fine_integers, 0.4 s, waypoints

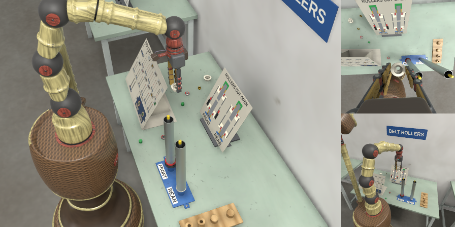R 490 112 457, 1 1 -100, 47 -88 0, 43. Base. Camera 691 -1049 1539, -13 67 -73, 99 16 -3
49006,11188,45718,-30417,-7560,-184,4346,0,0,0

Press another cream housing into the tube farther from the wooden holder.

49902,2403,45490,-30472,-7748,-147,3206,0,1,1
